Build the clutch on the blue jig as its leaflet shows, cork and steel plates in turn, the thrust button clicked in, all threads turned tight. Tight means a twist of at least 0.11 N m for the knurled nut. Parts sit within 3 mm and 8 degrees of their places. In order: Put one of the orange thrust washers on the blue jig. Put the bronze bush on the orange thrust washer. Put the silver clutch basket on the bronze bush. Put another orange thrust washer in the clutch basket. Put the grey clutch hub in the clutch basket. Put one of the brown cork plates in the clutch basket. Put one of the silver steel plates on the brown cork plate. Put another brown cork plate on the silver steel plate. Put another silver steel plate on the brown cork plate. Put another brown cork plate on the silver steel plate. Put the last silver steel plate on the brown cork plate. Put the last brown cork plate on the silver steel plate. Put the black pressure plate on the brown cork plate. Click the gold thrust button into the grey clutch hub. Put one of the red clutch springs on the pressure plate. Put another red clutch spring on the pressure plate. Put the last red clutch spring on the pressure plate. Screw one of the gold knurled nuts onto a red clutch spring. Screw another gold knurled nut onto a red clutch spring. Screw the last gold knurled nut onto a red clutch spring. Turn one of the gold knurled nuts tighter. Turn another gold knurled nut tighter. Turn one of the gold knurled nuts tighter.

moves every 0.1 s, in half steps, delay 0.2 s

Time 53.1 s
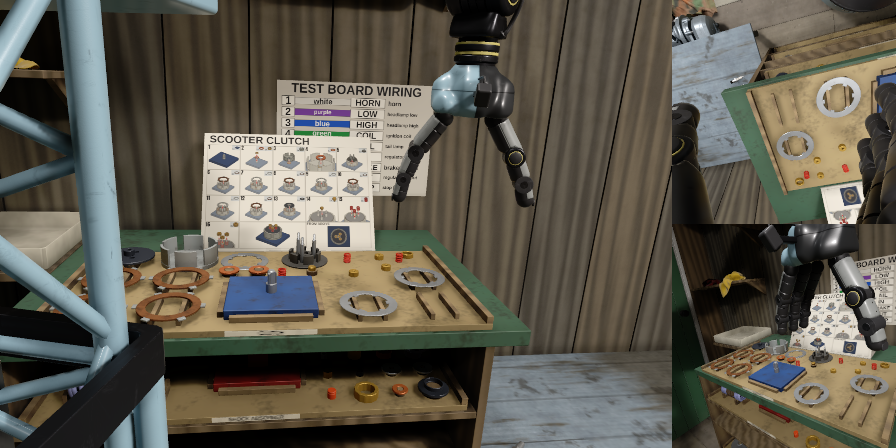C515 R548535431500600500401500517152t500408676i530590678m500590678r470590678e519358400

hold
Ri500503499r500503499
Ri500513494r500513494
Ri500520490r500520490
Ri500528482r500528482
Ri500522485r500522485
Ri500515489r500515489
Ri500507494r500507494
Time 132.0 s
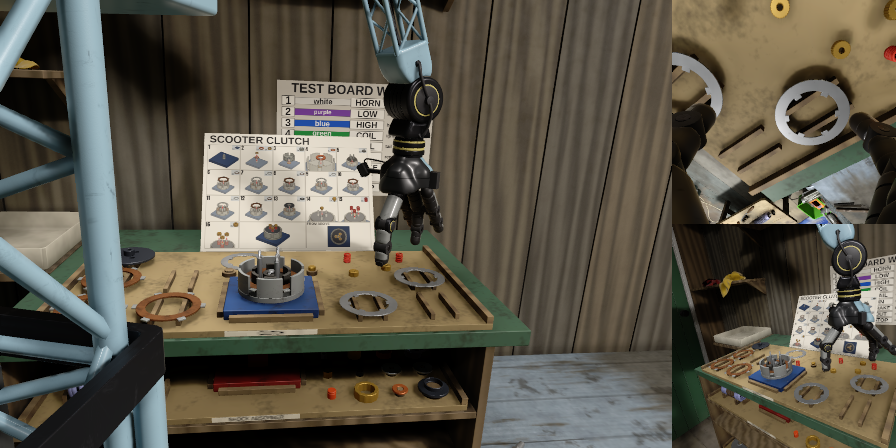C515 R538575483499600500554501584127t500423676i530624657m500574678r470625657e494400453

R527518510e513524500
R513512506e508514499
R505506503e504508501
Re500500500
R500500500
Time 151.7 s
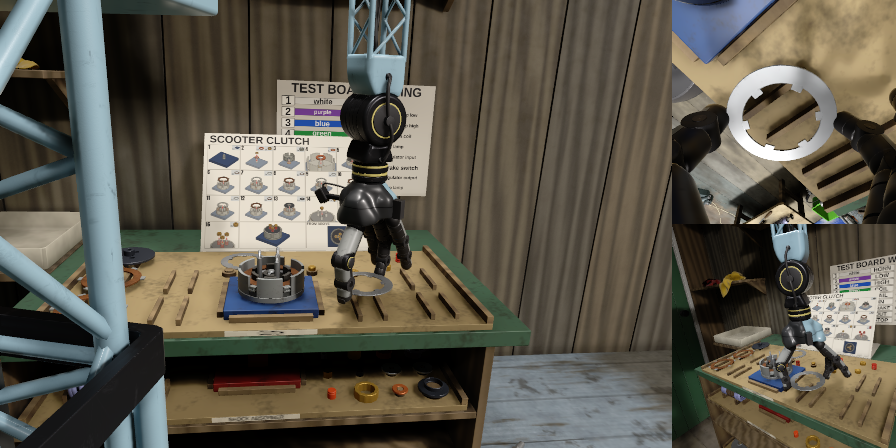C515 R515579454501600502555498583098t500436676i530601673m500558678r470608670e507395442

R404458510498504501500
R403464511498504501500r500497501
R403472511500504500500
R405484512500504500500
R423506510e453506524
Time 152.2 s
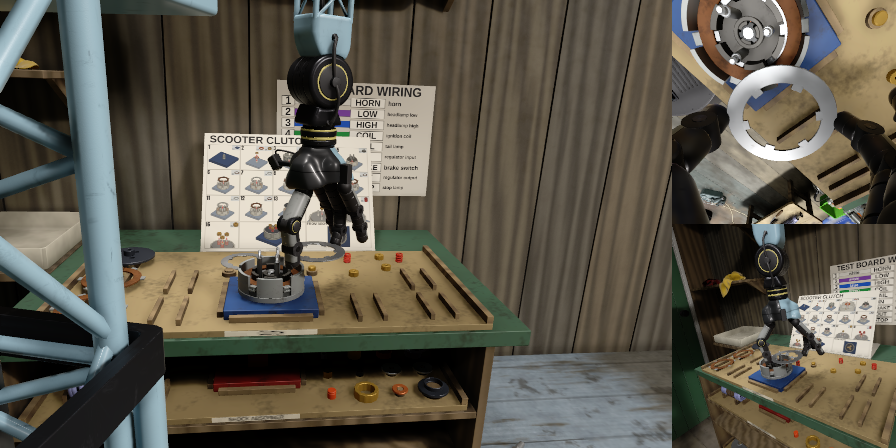C515 R492567457501600502558498581098t500437676i530600673m500558678r470602673e490382447

R443528506e478528524
R472536503498500501500e502536518
R490532501e512532511
R498518501e514520504
R500510500e509510501
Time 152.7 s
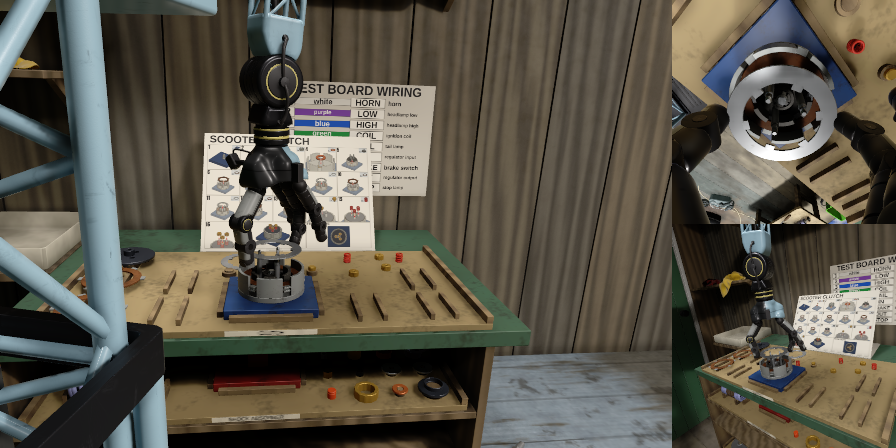C515 R475570459501600501560498580098t500437676i530600673m500558678r470601673e479384453

Re506502500
hold
hold
hold
hold
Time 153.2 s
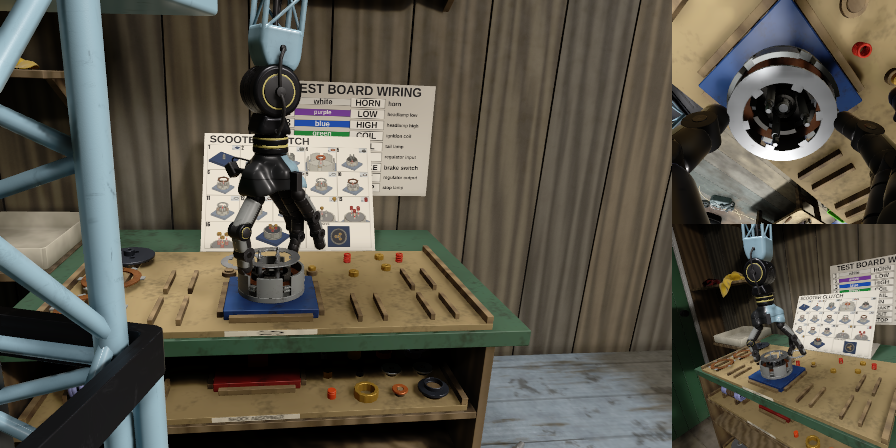C515 R475572459501600501560499580098t500437676i530600673m500558678r470601673e481387453

R500502500
R501506502500502500500
R501508502
R500508500
hold
hold
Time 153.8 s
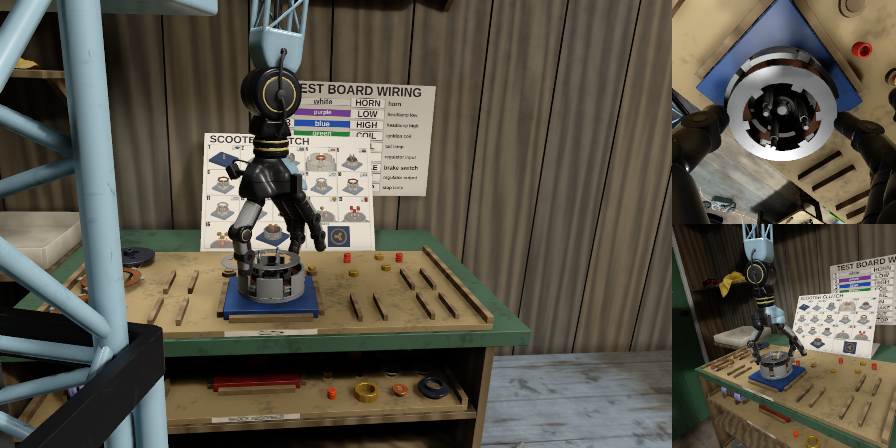C515 R475574460501600501561499580098t500437676i530600673m500558678r470601673e481388454

R500500500
hold
Rt500504500m500494500r500499500
Rt500501500m500498500r500499500
R500496500t500499500m500501500r500501500
Rr500501500
R500494500t500499500
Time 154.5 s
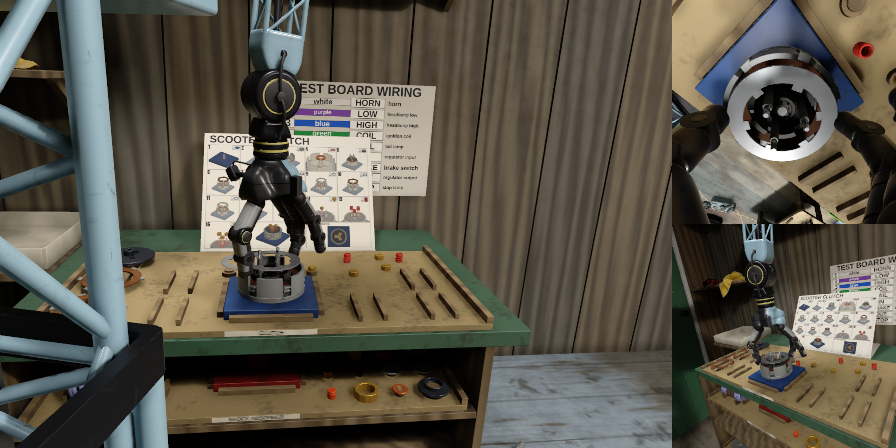C515 R475574460501600501560499580098t500437676i530600673m500558678r470600673e482389454

R499482498m500501500
R497466499t500497500i500502499m500503500r500501499
R488452496500502500500t500494500i500512493m500507500r500512493
R472446490500510500500t500491500i500518489m500510500r500516490
R442456483500532500500t500490500i500518488m500511500r500516490
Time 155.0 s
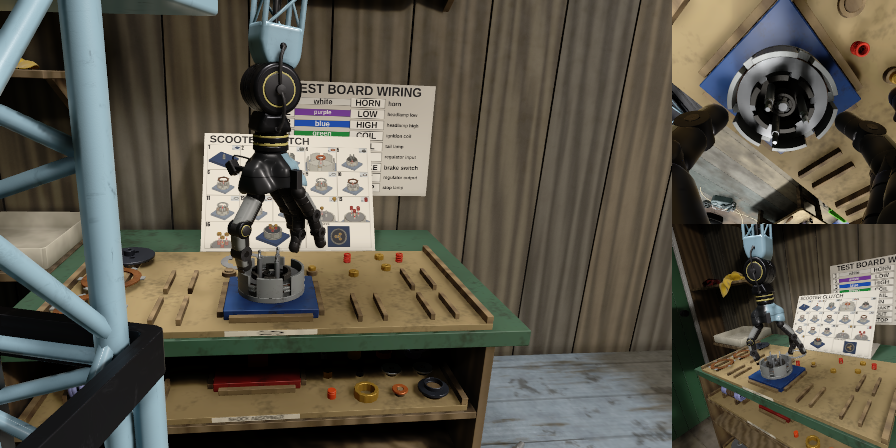C515 R475570459501600501560499580102t500435676i530600673m500560678r470601673e480385453

R417476477498556501500t500493500i500513491r500513490
R404500470498570501500i500508494r500508493
R400514470499572503500r500504496e522532510
R401522467501572502500r500505496
R401524467501572502500i500501499r500505496
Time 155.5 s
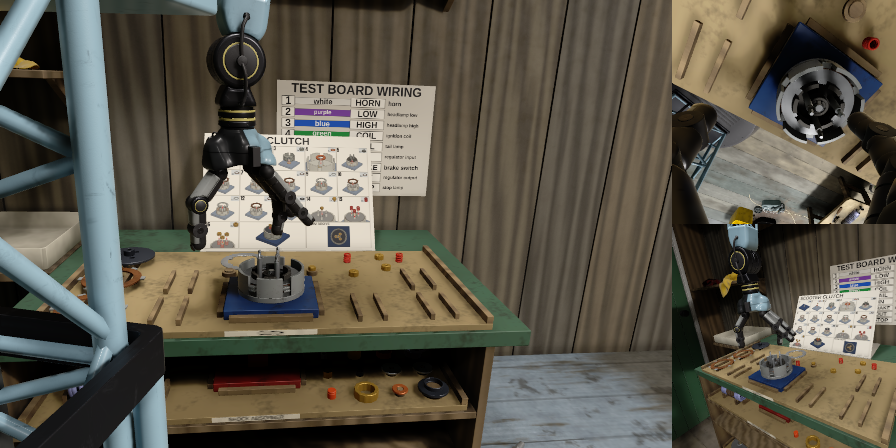C515 R459562455501600500584499554125t500424676i530623659m500573678r470620661e474378451

R400524470501572502500
R400524470501572502500r500503497
R400524470501574502500
R400524470501572502500
R402526471501572502500
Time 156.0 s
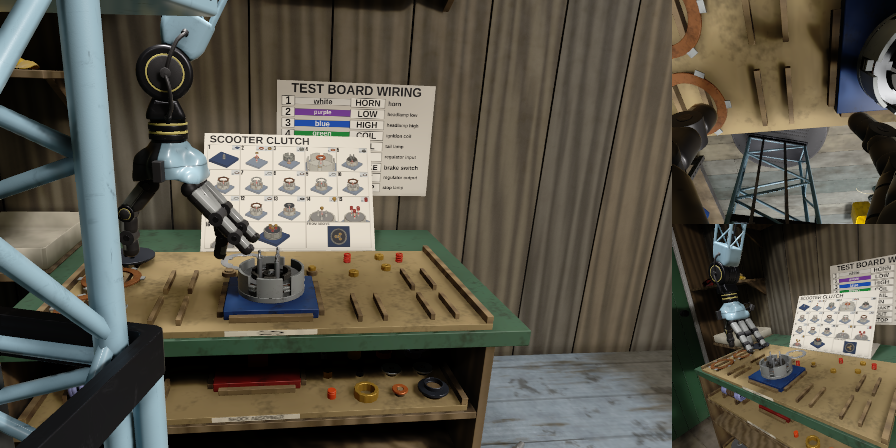C515 R433568447501600500600499492125t500424676i530624658m500573678r470624658e484395456

R405526472503568501500e506608525
R418526474503560501500
R432524478503550501500
R456520487501534502500
R474518492501518502500
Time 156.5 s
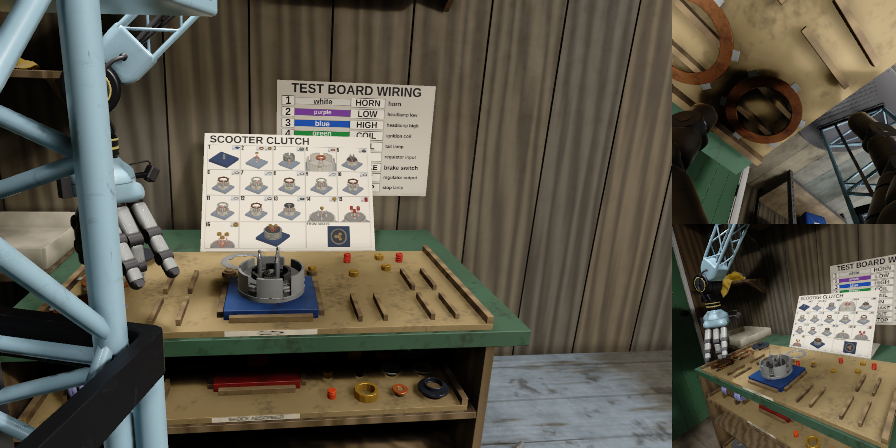C515 R409574441501600500577499436125t500424676i530623658m500573678r470624657e485421462

R489512497501508502500
R495508497
R498504501
hold
hold
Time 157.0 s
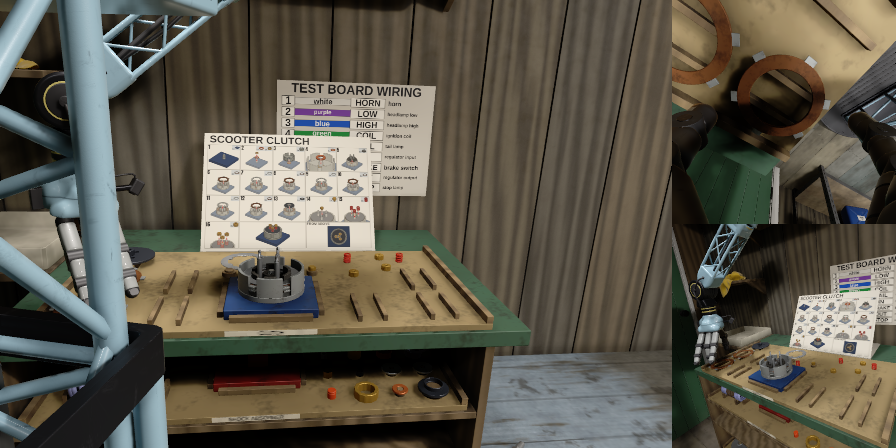C515 R402578439500600500564500423125t500424676i530623658m500573678r470624657e484431464

hold
R499514498
R499530498
R500544500499500498500
R500548500
R500542500
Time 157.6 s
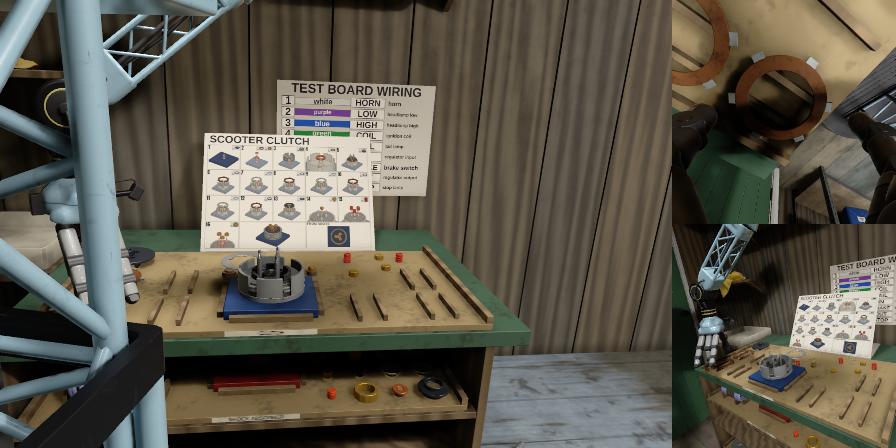C515 R402581438500600500565500424125t500424676i530623658m500573678r470624657e483434464

R499532498
R500516500500500500500
hold
hold
Rt500502500m500499500
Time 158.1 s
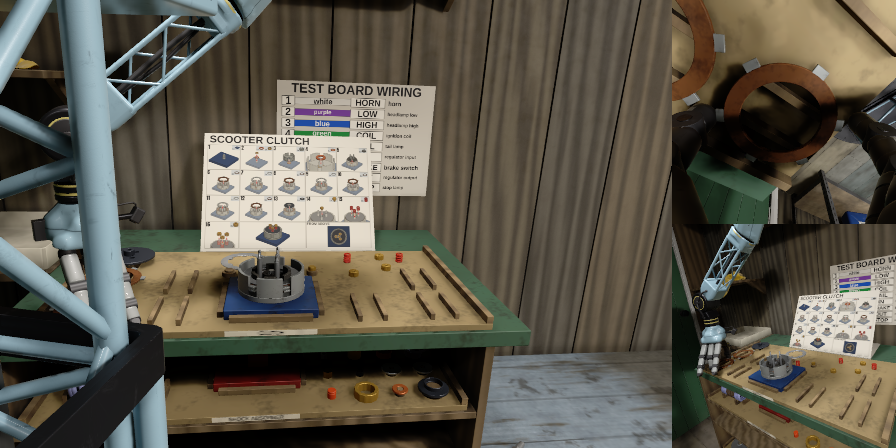C515 R402591438501600499564499424125t500424676i530623658m500573678r470624657e481441465

Rt500505500m500496500
hold
Rt500504500m500496500
Rt500503500m500496500
Rt500498500m500499500
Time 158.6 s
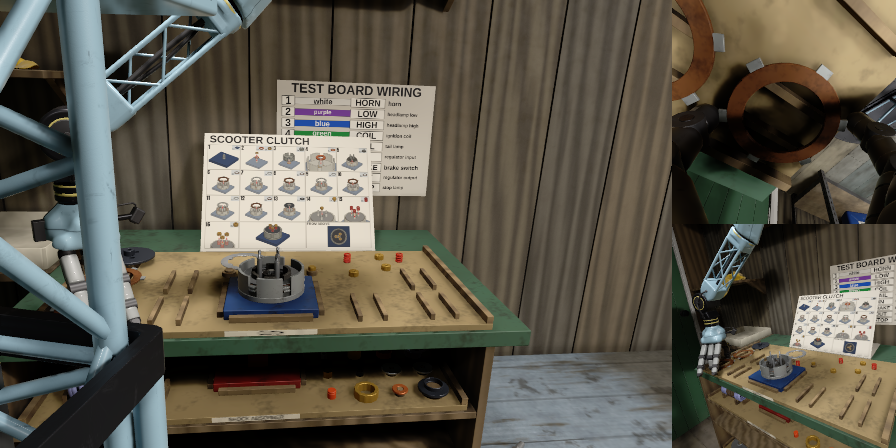C515 R402590438501600499564499424118t500428676i530623658m500570678r470624657e481441465

Rt500501501i500499500m500495501r500497502
Rt500502501i500496503m500494501r500493506
Rt500505501i500494505m500493501r500493506
R500498500i500497503r500492506
R501496502i500499501r500492506e506500498
R503484501m500494500r500492506
R509474503i500499501r500492505
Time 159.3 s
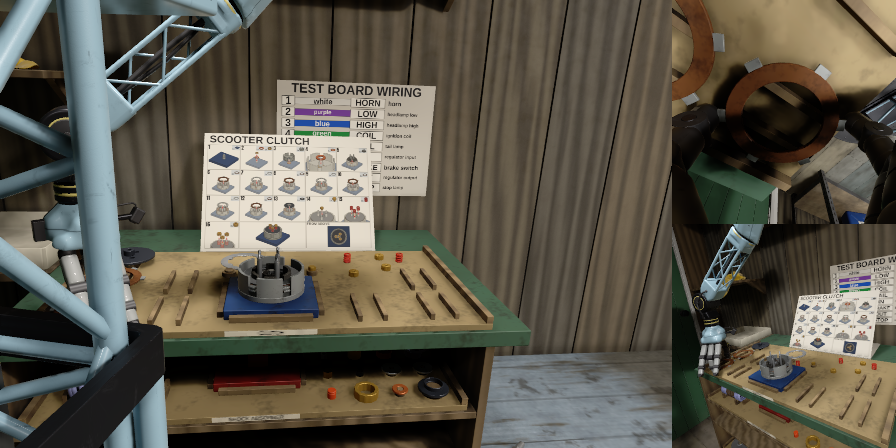C515 R402590438501600499564499424116t500428676i530615666m500568679r470617663e481441465

R528462508r500494504
R549458515500502500500
R573456523
R588456526500502500500
R600458528500502500500e577420454
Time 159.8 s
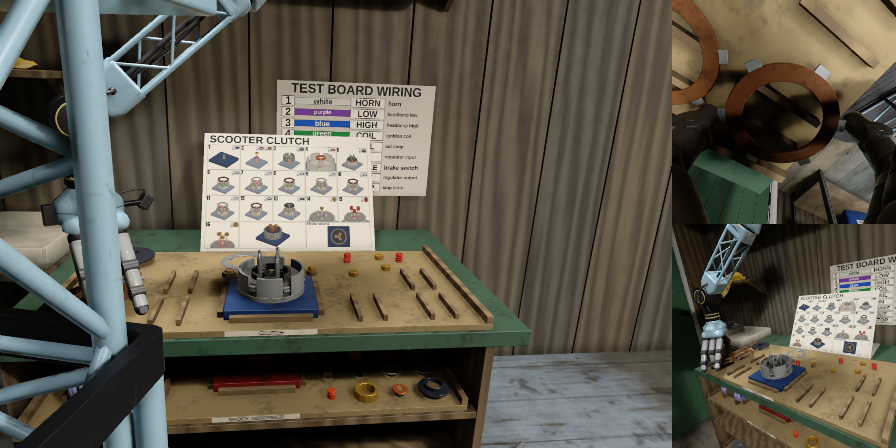C515 R407583440501600499564499423116t500428676i530614666m500567678r470607670e487433463

R602462530498504501500e572422449
R605464531e563422448
R603464532
R602462530500502500500
R602462530500504500500
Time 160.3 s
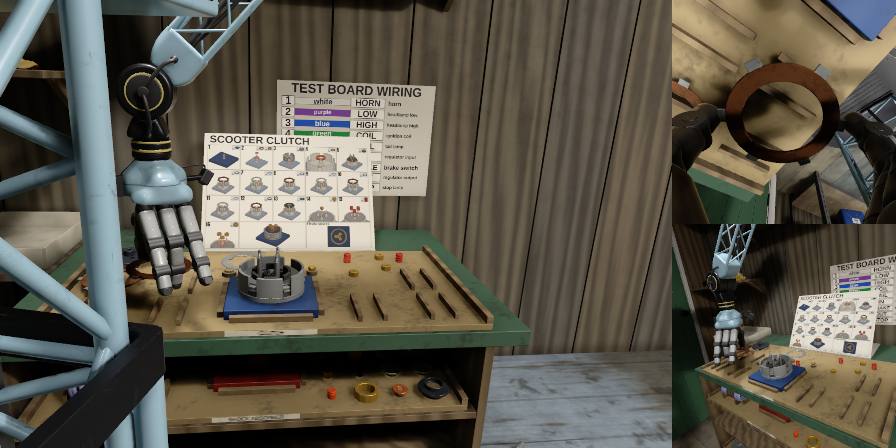C515 R432573447500600499562499422116t500428676i530614666m500567678r470606671e504413451

R605464531499504498500e531426448
R603466532
R602480530500502500500
R598498529500502500500
R575528522
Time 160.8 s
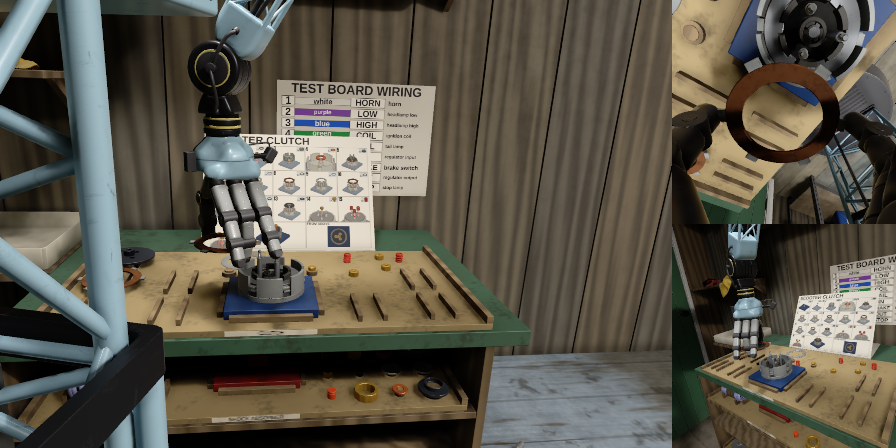C515 R458564454501600499561499421116t500428676i530614666m500567678r470606671e513394438

R545548517499502498500
R519552506e521552508
R507538502e513542508
R502522499
hold
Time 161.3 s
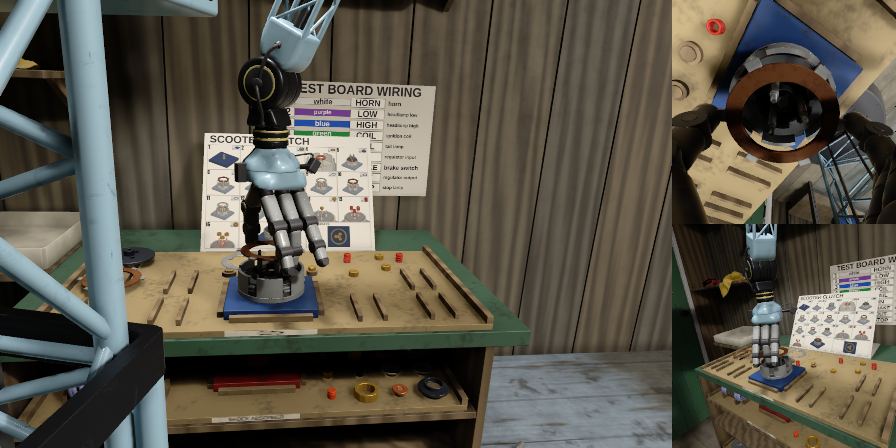C515 R474571459501600498559498420116t500428676i530614666m500567678r470606671e518397435

R498504501
hold
hold
hold
hold
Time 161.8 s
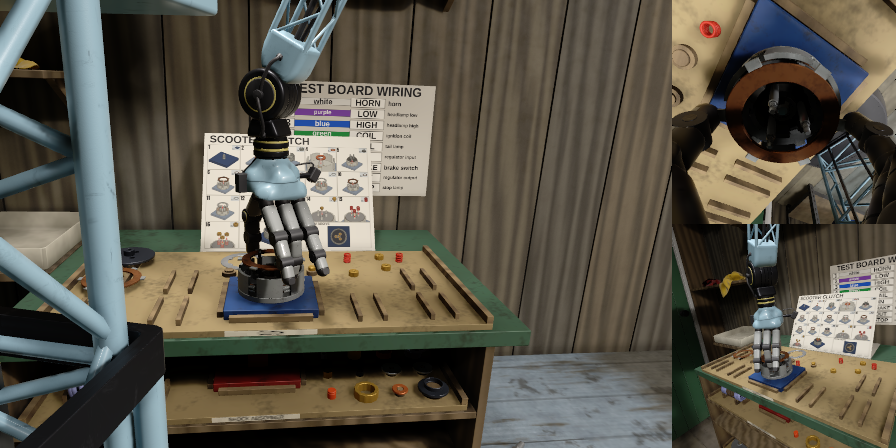C515 R475574459501600499559498420116t500428676i530614666m500567678r470606671e519400436

R499504498503500501500
R499508498
R499510498503502501500
R500510500
R500512500
R500512500
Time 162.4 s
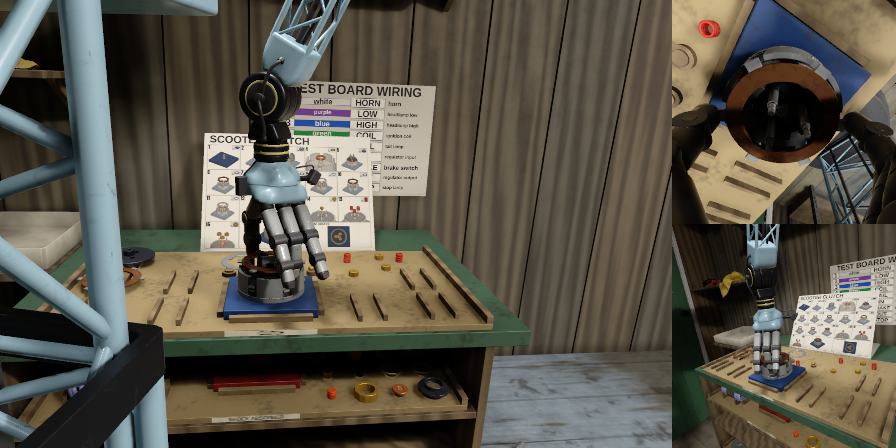C515 R475575459500600500559500419116t500428676i530614666m500567678r470606671e520402435

R498512501
R500510500
R500510500
R500510500
hold
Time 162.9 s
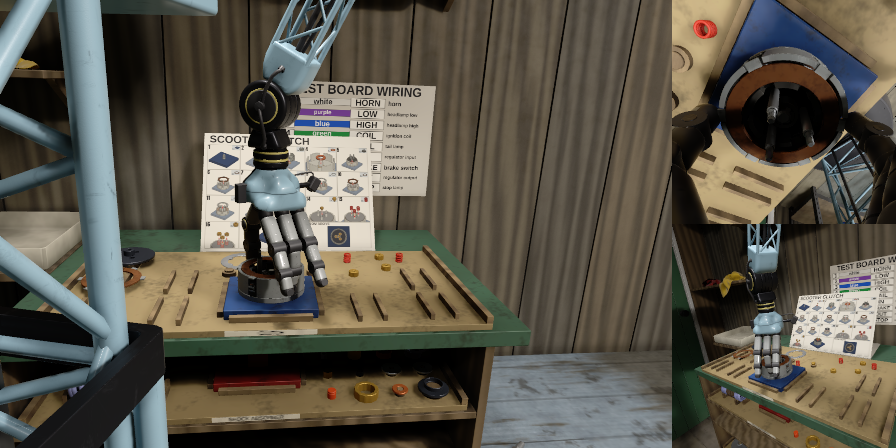C515 R474578459500600500559500419116t500428676i530614666m500567678r470606671e521405436

hold
hold
Rt500503500m500496501r500499500
R500498500t500501500m500499500
R500496500t500499500m500501500r500501500
R500494500r500501500
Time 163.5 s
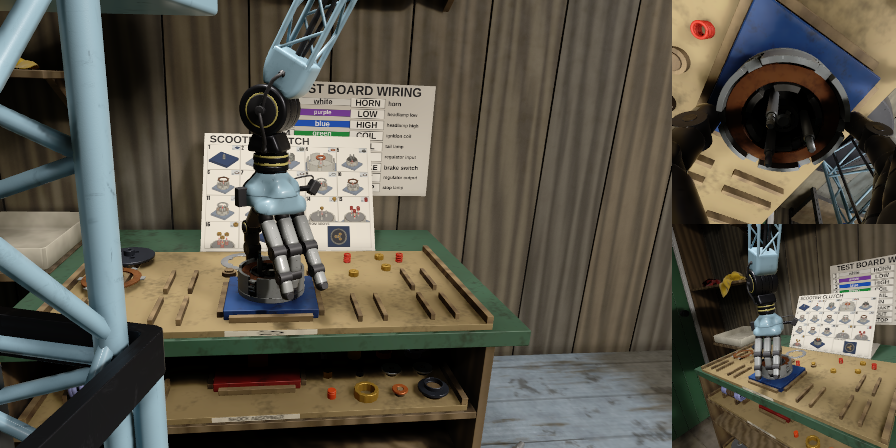C515 R474580459500600500559500419116t500428676i530614666m500567678r470606671e521407436

R500488500t500499500
R500478500t500498500m500501500
R500470500t500496500m500503500
R500468500i500504497m500506500r500507495
R499472498i500507494m500505500r500512491
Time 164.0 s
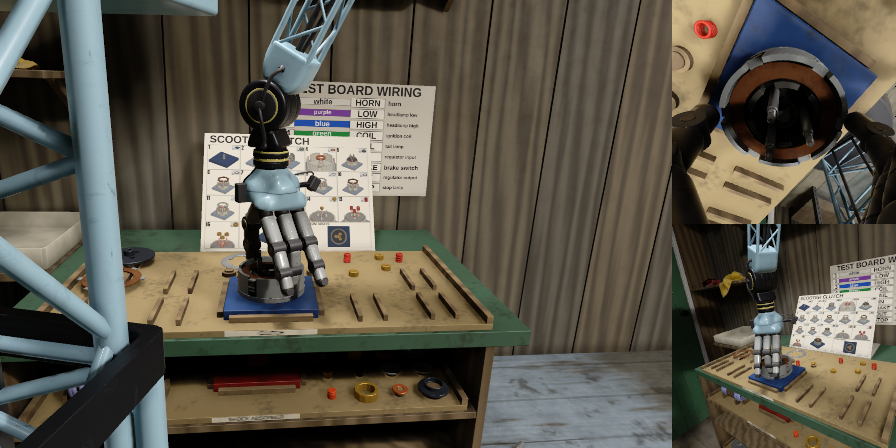C515 R474577459500600500559500419119t500426676i530614666m500569678r470607671e521404435

R500478500t500499500i500507494r500514490
R500488500r500511491
Ri500505496r500507494
hold
Ri500505496r500505496
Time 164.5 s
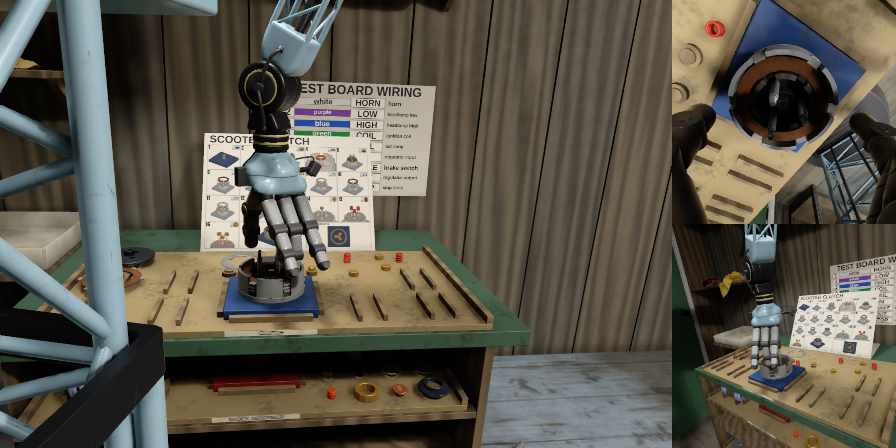C515 R474571459500600501559500419128t500423676i530618663m500574678r470621660e519397434

R500500500500498500500t500502500i500505496m500499500
R499500509500494500500t500506500m500495500
R495500518500488500500t500509500m500492500
R495500529500482500500t500511500m500490500
R493502536500478500500m500489500e475500521
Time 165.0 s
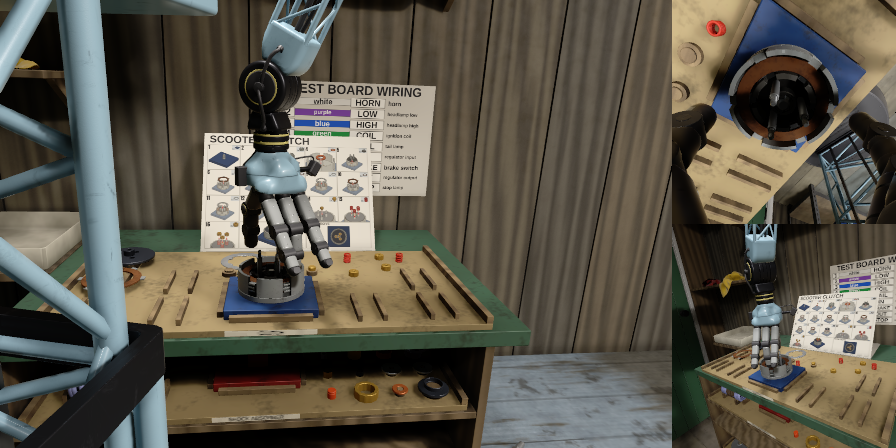C515 R474571460500600500560500420125t500424676i530623658m500573678r470623659e518397434

R492502540500476500500t500507500m500489500e477502520
R490504541500474500500t500505500m500488500e477504520
R491502543500474500500t500506500m500488500e478506518
R493502542500474500500t500507500m500488498
R493502544500474500500t500509500m500488493
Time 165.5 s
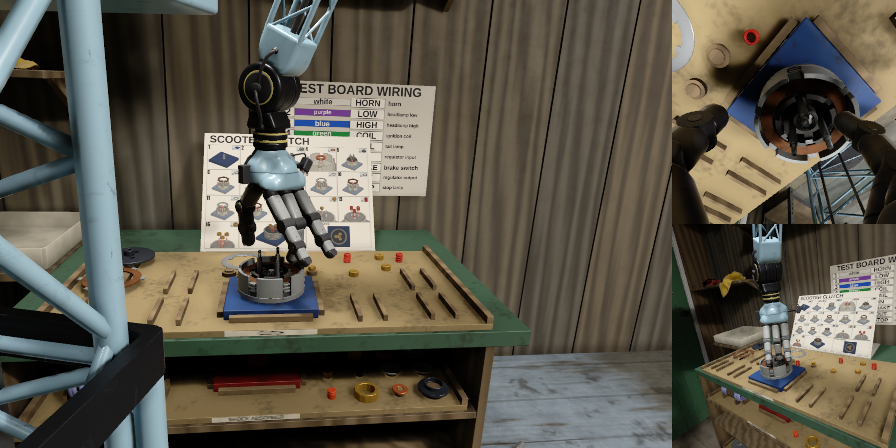C515 R473571469500600500574500433098t500436676i530623659m500557678r470623658e513397440

R493502542500474500500t500509500m500489488
R491502543500474500500t500509500m500489485
R492502540500474500500t500508498m500490488
R492504540500474500500t500509493m500490493
R493504544502474499500t500511488m500490498
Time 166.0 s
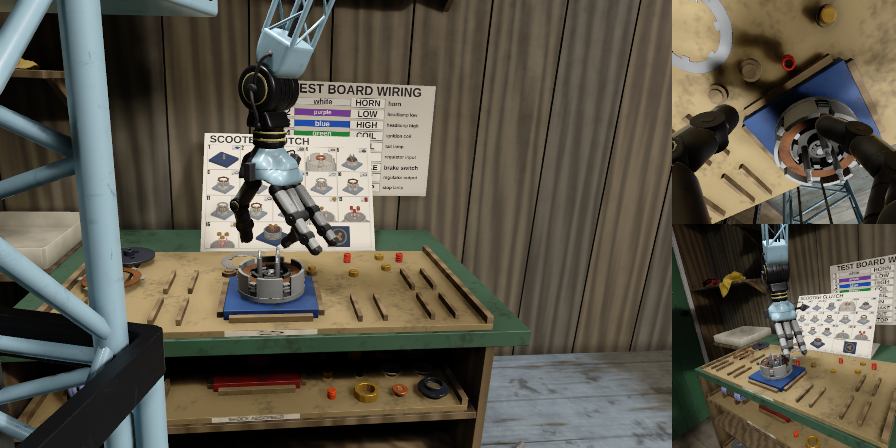C515 R471572480500600500588500452068t500446676i530623659m500537667r470623658e510400443

R493502544502474499500t500511485m500495500
R491502543500474500500t500511487m500495500
R493504542500474500500t500509492m500497500
R493506542500476500500t500507497
R490506541500474500500t500506500
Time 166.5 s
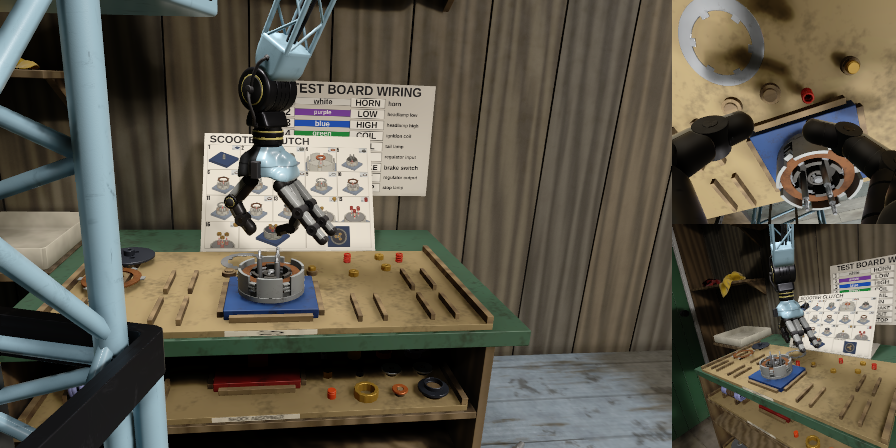C515 R469573491500600500597500474040t500463661i530623659m500526660r470623658e510405445

R490506541500474500500t500506501
R493508542502474499500t500503501
R492512540502474499500t500503500i500500499m500497499r500500499
R493516538500474500500t500501500i500502498m500499500r500502498
R493520536500476500500t500500499r500502498
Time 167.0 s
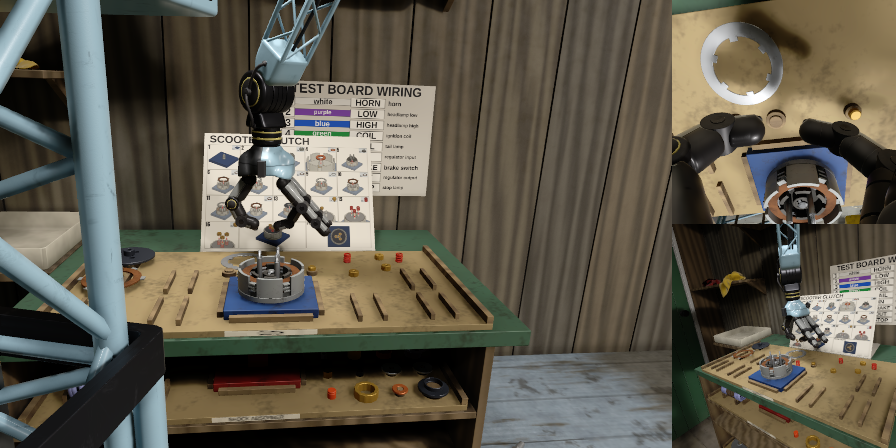C515 R467575501500600500600500497028t500472658i530623659m500523660r470623658e510412447

R495526529500482500500t500502499i500502498m500497499r500502498
R496530520503488501500t500502500i500505496m500501500r500505496
R499528509
R501522502
R500512500r500503497
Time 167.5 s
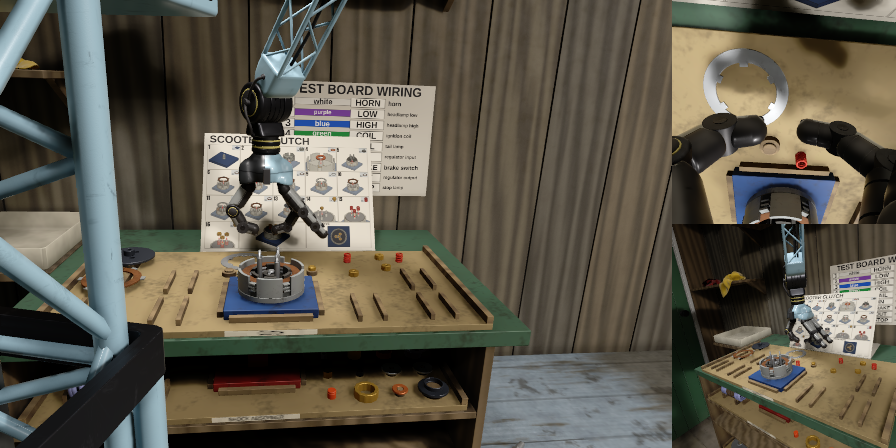C515 R466580509500600500599500516024t500474657i530621661m500521659r470621661e509422449

hold
R500500500i500502498
R500500500
hold
hold
R500514500
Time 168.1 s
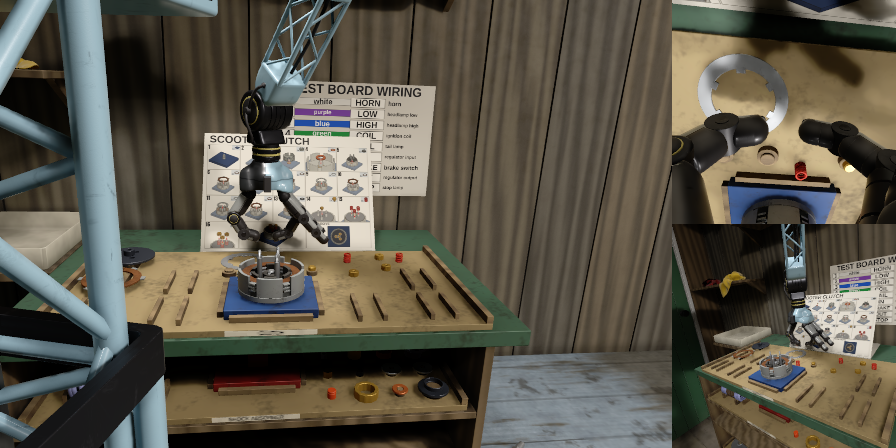C515 R466584510500600501599500516025t500475658i530623658m500523660r470622659e509424450

R500530500499498498500
R498546501
R496550501500496500500
R498542501500498500500
R502530499
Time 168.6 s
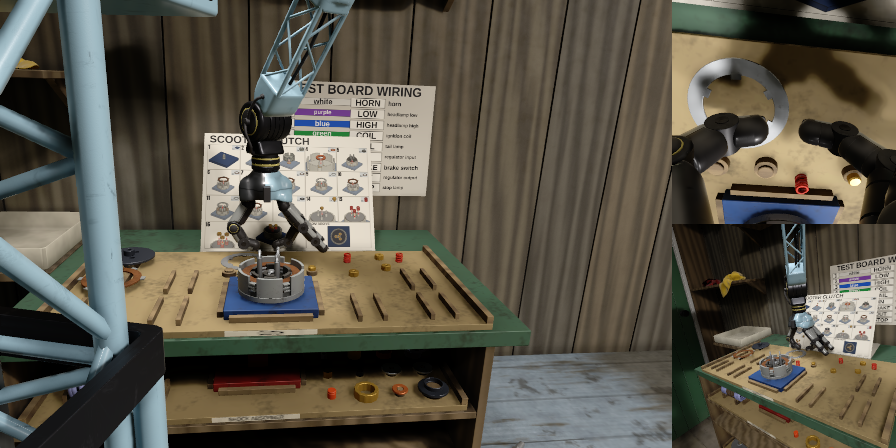C515 R466590510500600500598500517025t500475658i530623659m500523660r470622659e508429451

R501516502
hold
hold
hold
hold
Rm500500501
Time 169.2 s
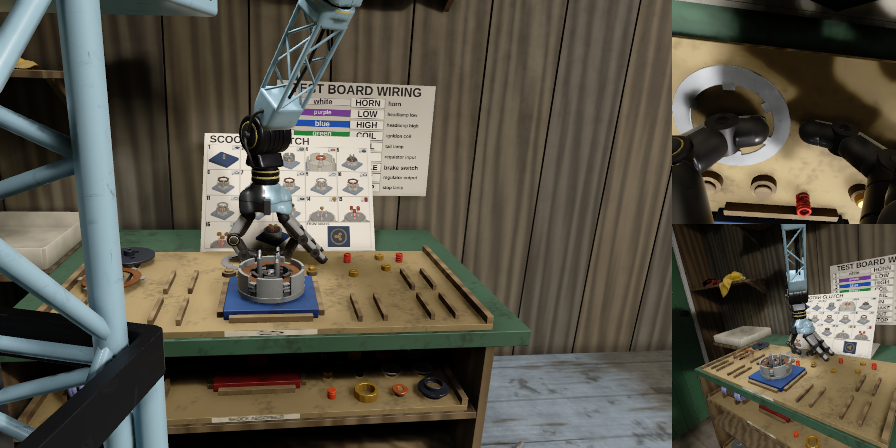C515 R466596510500600500598500518025t500475657i530623659m500523660r470622659e507435452

hold
R500502500t500500501
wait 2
Rt500503500i500502498m500497500r500502498
Rt500505500m500495500
hold
Rm500495500
Rt500503500m500495500
Rt500503500m500495500
Rt500503500m500495500
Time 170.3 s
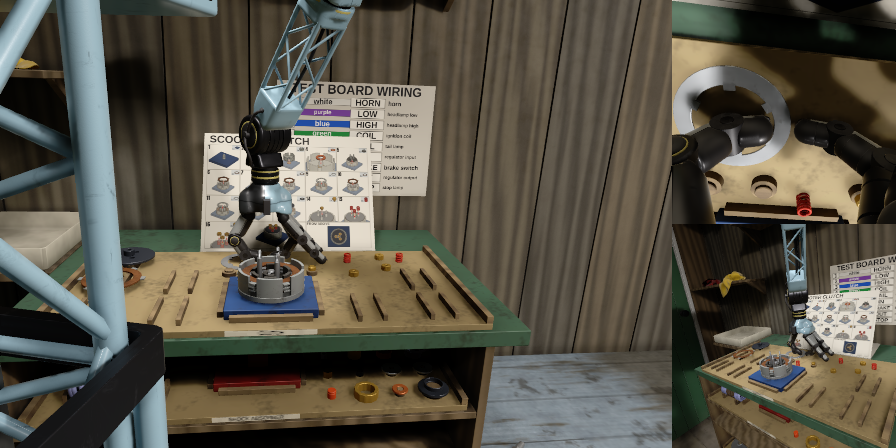C515 R465596510500600500598500518016t500479658i530622659m500518660r470621660e507434452

Rt500504500m500495500
Rt500504500m500495500
Rt500504500m500501500
R501502497t500500499m500499500
Rt500502499i500501499m500496498r500502498
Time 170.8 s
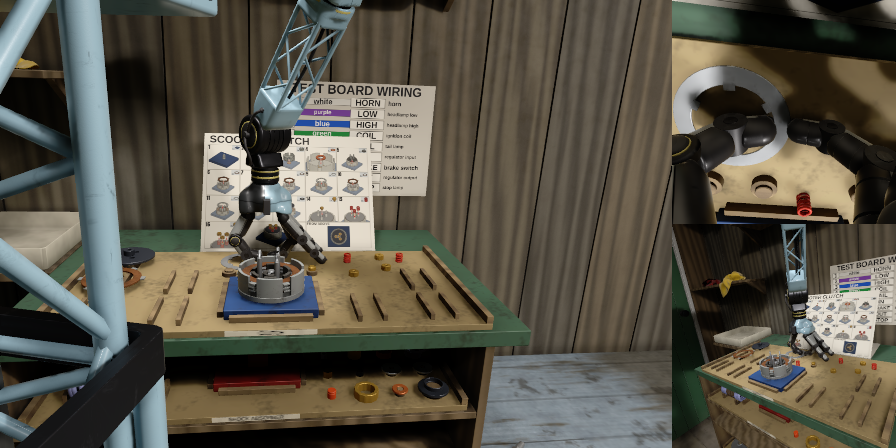C515 R465595510500600500598500518007t500482658i530622659m500512660r470621660e507434452

Rt500503498i500497502m500492496r500498502
Rt500505497i500493506m500491495r500494505
Rt500505498i500492506m500493497r500492506
Rt500503499m500496498
Ri500496503r500496503
Ri500496503r500496503
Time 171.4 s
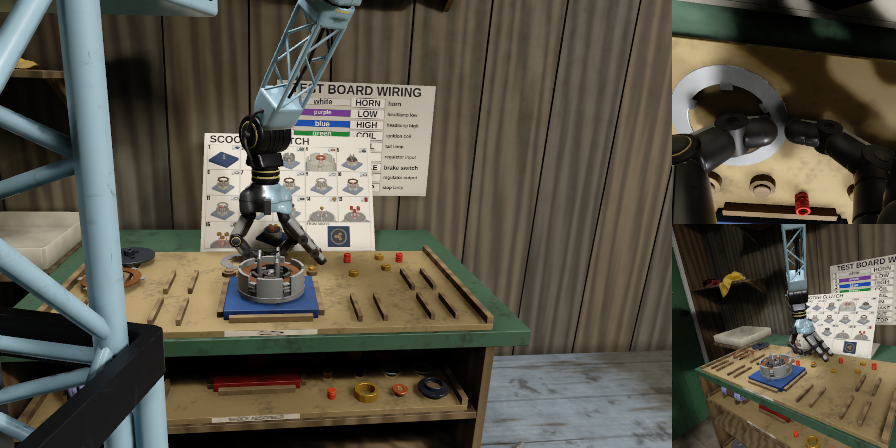C515 R466595510501600500598499518005t500482657i530618663m500511659r470618663e506434453

hold
Ri500497502r500497502
R497500499i500498501
R496496499
R497494499i500496502r500497502
R497492499i500496503r500496502
